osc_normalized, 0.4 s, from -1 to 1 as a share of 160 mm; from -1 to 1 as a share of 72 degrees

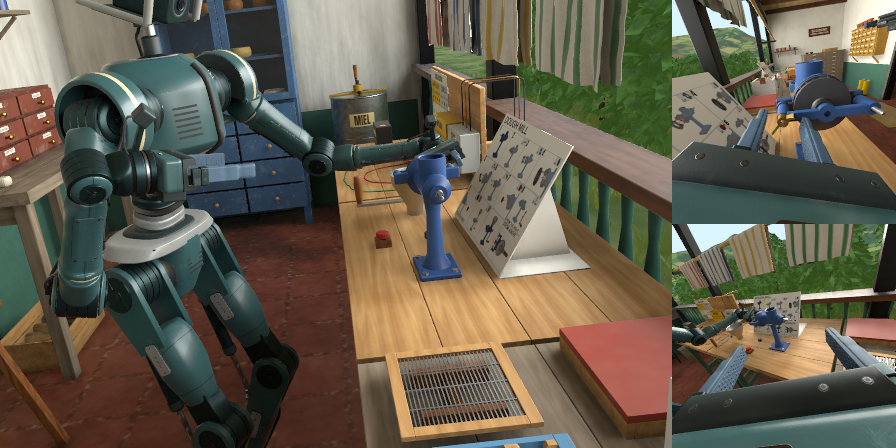R 380 -324 357, 60 79 -14, 80 -60 1, 110. L 594 240 198, 39 -92 -1, -86 -37 -35, 45. Base. Camera 880 -1110 560, -37 87 -33, 93 36 -11

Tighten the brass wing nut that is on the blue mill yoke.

[0.000, 0.000, 0.000, 0.000, 0.000, 0.000, -1.00, 0.000, 0.000, 0.000, -0.260, 0.615, 0.007, 0.18, 0.000, 0.000, 0.000]
